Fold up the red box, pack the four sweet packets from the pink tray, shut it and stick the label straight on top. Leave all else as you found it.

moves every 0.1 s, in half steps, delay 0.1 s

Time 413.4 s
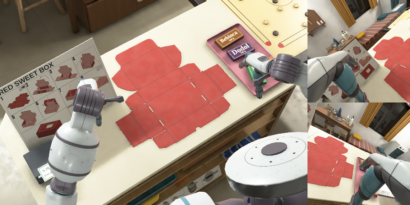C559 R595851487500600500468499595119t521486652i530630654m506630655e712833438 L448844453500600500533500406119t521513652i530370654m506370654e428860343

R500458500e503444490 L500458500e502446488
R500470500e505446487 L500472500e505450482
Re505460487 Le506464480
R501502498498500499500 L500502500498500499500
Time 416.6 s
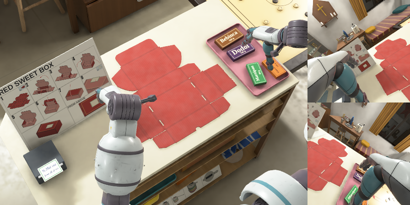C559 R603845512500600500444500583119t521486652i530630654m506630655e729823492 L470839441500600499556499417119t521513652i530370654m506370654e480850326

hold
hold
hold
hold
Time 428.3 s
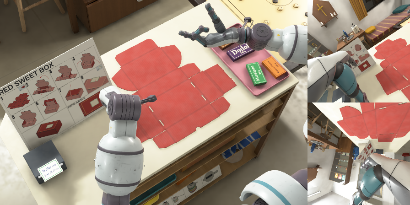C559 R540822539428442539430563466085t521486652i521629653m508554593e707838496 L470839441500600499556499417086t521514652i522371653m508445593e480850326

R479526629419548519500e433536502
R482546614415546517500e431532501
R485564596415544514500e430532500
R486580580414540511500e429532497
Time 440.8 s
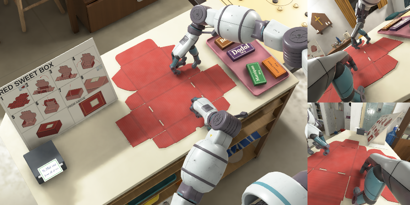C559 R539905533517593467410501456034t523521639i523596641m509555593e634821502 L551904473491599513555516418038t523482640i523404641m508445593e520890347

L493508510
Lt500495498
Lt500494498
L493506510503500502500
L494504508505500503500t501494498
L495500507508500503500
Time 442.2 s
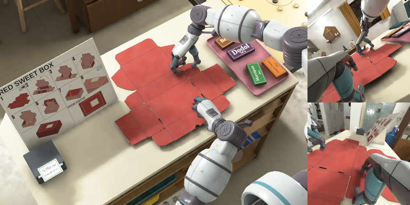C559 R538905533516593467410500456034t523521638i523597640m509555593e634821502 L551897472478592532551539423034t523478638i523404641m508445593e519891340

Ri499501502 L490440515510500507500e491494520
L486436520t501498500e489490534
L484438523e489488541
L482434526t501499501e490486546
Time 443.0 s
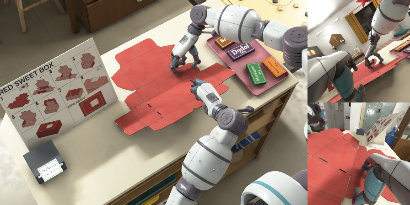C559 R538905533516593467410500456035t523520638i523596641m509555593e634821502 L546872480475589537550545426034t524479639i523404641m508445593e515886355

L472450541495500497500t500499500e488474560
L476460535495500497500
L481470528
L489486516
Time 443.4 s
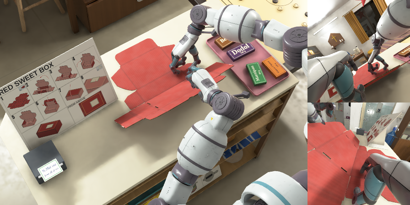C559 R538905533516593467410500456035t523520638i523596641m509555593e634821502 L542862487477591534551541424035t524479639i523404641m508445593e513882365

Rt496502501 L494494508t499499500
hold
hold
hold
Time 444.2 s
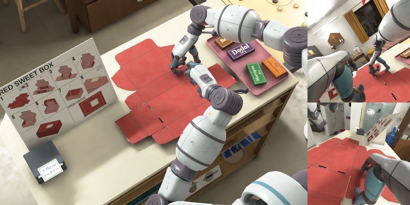C559 R538905533516593467410500456035t523521638i523596641m509555593e634821502 L541861488477591534551541424034t523479639i523404641m508445593e513881366

L498508503
hold
hold
hold
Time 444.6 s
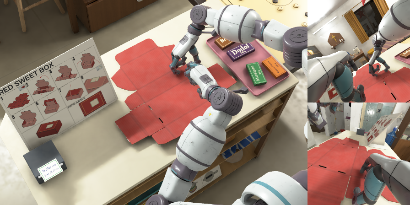C559 R538905533516593467410500456034t523521638i523596641m509555593e634821502 L541861488477591534551541424035t523479639i523404641m508445593e513881366

L500512500497500498500
Ri499501502 L503524492495500497500
L511542484492500494500
L517556475490500493500e510516471
L520564470490500493500e511516466
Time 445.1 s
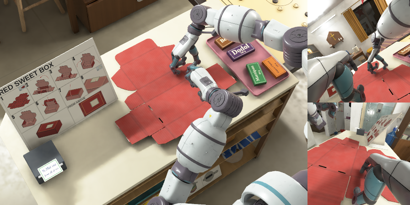C559 R538905533516593466410500456034t523521638i523596641m509555593e634821502 L543867485480593531552537423035t523479639i523404641m508445593e515884362

L519566469488498492500e512518465
L520566470488500492500
L520566470488500492500
L520566470488500492500
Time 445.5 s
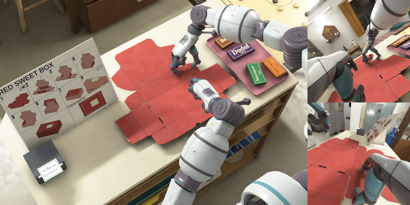C559 R538905533516593466410499456034t523521638i523596641m509555593e634821502 L548879478484596524553529421035t523479639i523404641m508445593e517888354

L520566470488500492500
L519564472488500492500e510512468
L514562476490500493500
L506556487493500495500
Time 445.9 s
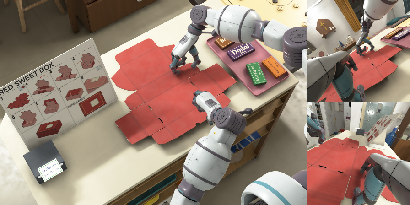C559 R538905533516593466410499456034t523521638i523596641m509555593e634821502 L553892471489598517555520419035t523479639i523404641m508445593e520891347

L500550500
Rt496502501 L497538508
L495526507
L497514505
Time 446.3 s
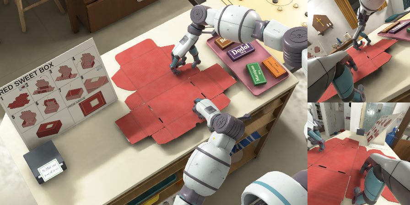C559 R538905533516593466410499456034t523521638i523596641m509555593e634821502 L553901470490598515555518418035t523479639i523404641m508445593e521892344

Ri499501501
hold
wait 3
L499502502
hold
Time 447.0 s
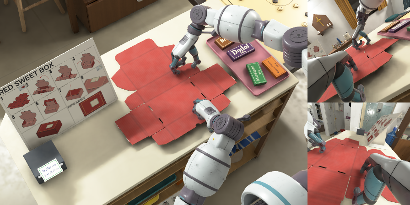C559 R538905533516593467410500456034t523521638i523596641m509555593e634821502 L553902470490598515555518418035t523479639i523404641m508445593e521892344

hold
hold
L498508506
L496514509
L492520512
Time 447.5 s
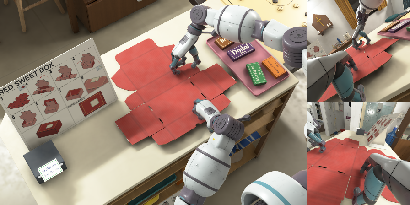C559 R538905533516593467410500456034t523521638i523596641m509555593e634821502 L553902470490598515555518418035t523479639i523404641m508445593e522892344

L491516513
L491508513
L491500513
L491502513
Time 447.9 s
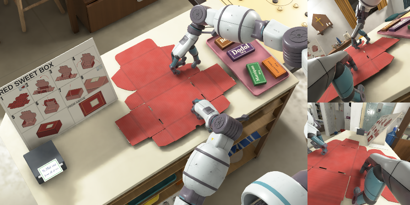C559 R538905533516593467410500456034t523521638i523596641m509555593e634821502 L552904472490598515555518418035t523479639i523404641m508445593e522892344

L489506516
L489506516
L487506515
hold
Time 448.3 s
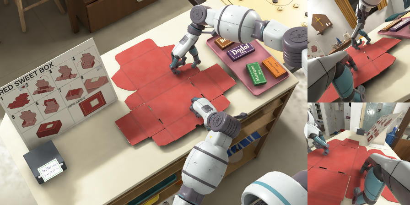C559 R538905533516593467410500456034t523521638i523596641m509555593e634821502 L550904474490598515555518418036t523481640i523404641m508445593e521892346

L495504507i500499500
Lt500498499
hold
Ri499501502 Li500498501
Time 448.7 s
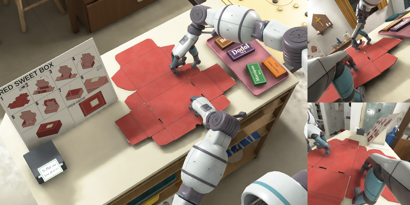C559 R538905533516593467410500456034t523521638i523596641m509555593e634821502 L550904474490598515555518418034t523480639i523406640m508445593e522892346

Li500497501
L497502505499500502500
L497500505501500503500i499497501
L497496505505500503500
L498492503510500507500i499497501
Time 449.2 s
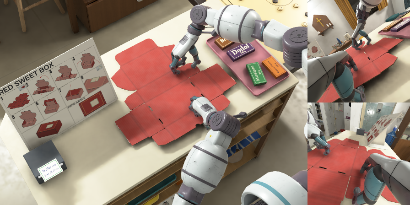C559 R538905533516593467410500456034t523521638i523596641m509555593e634821502 L550904475489598516555520419035t523479639i523404641m508445593e521892345

L499490502513500509500
L501488498516500511500t500500501i500501500
L501484498518500512500
L501478498518500512500t500501500
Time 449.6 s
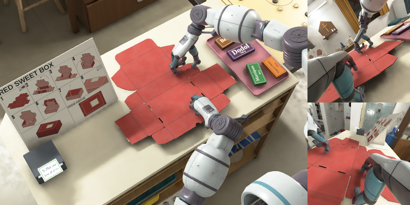C559 R538905533516593467410500456034t523521638i523596641m509555593e634821502 L550901475482595526553532421035t523479639i523403641m508445593e522892341

L499464502516500511500e492496490
L497452505513500509500e489494502
L492442512508500506500e488492518
Ri499502501 L490442515505500503500e490492529
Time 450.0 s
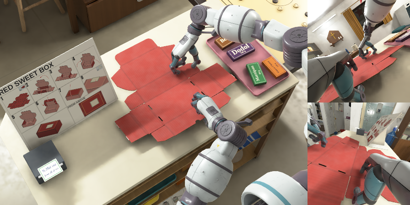C559 R538905533516593467410500456034t523521639i523596641m509555593e634821502 L550892475475590536550544425035t523480639i523403641m508445593e520892341

L486440520e488490538
L484442523e489488541
L482440526e487486547
L482444526498500499500e489484548
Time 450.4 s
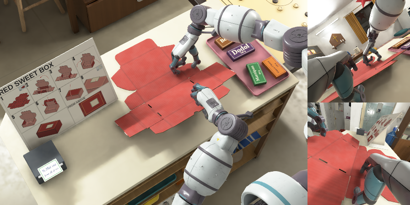C559 R538905533516593467410500456034t523521638i523596641m509555593e634821502 L547879478474589538550546426036t523480639i523403641m508445593e518889349

L478446531497500498500t500499500e488482553
L475448536495500497500e489478555
Ri499501501 L473452540495500497500e487478557
L474456538495500497500e490478554
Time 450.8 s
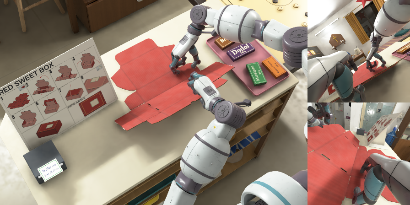C559 R538905533516593467410500456034t523521638i523596641m509555593e634821502 L543868484476590536550544425035t523480639i523403641m508445593e516885360

L478466531495500497500e492482543
L484476523e494486530
Ri499500502 L491492513
hold
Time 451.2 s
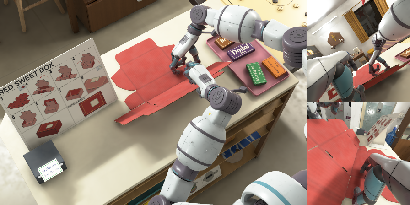C559 R538905533516593467410500456034t523521638i523596640m509555593e634821502 L540861489477591534551541424035t523480639i523403641m508445593e514882367

hold
hold
L502514497
L509526487502500501500
L519544472505500503500
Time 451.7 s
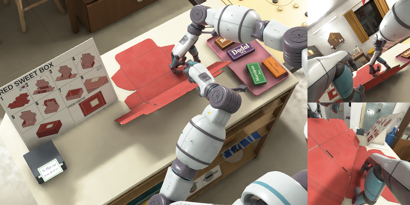C559 R538905533516593467410500456034t523521638i523596641m509555593e634821502 L541862488477591534551541424035t523480639i523403641m508445593e515883365

L526558462507498505500
L528572459507500505500e514526427
L526576462507500505500e512522426
L521576466505500503500e512520426
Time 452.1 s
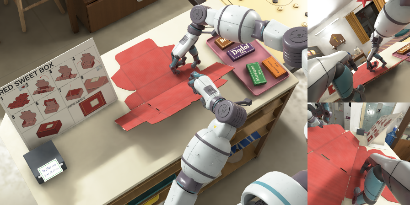C559 R538905533516593467410500456034t523521638i523596641m509555593e634821502 L546872480474589538550546426035t523480639i523403641m508445593e518889351

L518572466505500503500e516518428
L512558462505500503500t499500500e509512431
L506544456505500503500e500504430
L488538458505500503500e490494430
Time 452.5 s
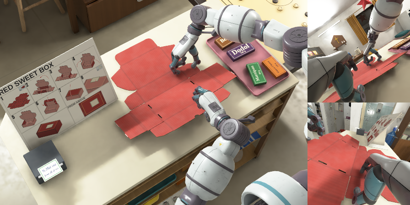C559 R538905533516593467410500456034t523521638i523596641m509555593e634821502 L550884472472587541549550428035t523479639i523404641m508445593e519891337

L467540463t501500500e478484429
Rt496501500 L454546468502500501500e473480430
L450546470e473476433
Ri499501501 L451542476e475476441
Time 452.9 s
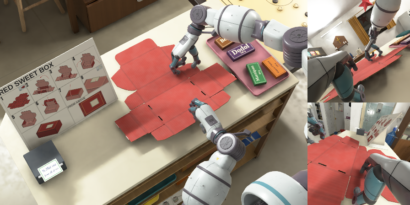C559 R538905533516593467410500456034t523521638i523596641m509555593e634821502 L543892464470585544548553430035t523480639i523404641m508445593e514887323

L450534485e474474453
L445522506500500500500e474478477
L443510524e473480501
L450492531
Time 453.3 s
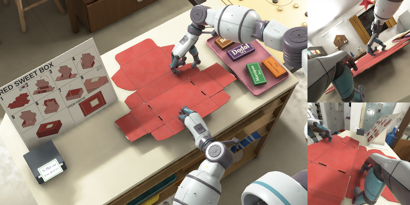C559 R538905533516593467410500456034t523521638i523596641m509555593e634821502 L533898462470585544547553430035t524480639i523404641m508445593e509883318

L459474528497500498500
L473454525495500497500
L479438527e473482542
L478428531497500498500
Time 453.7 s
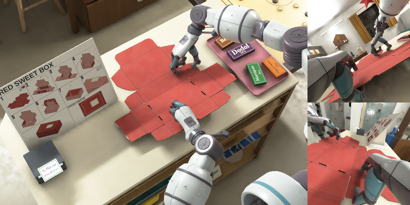C559 R538905533516593467410500456034t523521638i523596641m509555593e634821502 L526891467472586542548551429035t524480639i523404641m508445593e505880324

L471424538t499500500
L467426548497500498500
L461430556495500497500e473474571
L457438563493500495500e471470577
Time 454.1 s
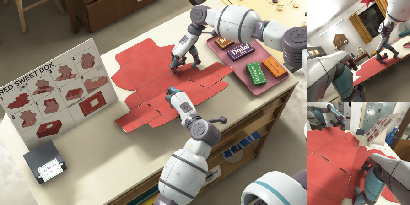C559 R538905533516593467410500456034t523521638i523596640m509555593e634821502 L521875475472587541549549428035t523480639i523404641m508445593e500876336

Ri499500502 L453444568493500495500e474468577
L451452571492500494500e480468578
L449458574490500493500e482466580
L444468578488500492500e486466580
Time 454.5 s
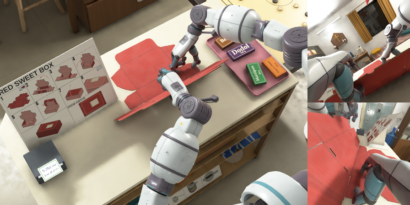C559 R538905533516593466410500456034t523521638i523596641m509555593e634821502 L512864488476590536551543425035t523480639i523404641m508445593e495869352

L444478581488500492500e490466578
L442486584488500492500e494466576
L443496582488500492500t500499500e498466574
L448502571488500492500
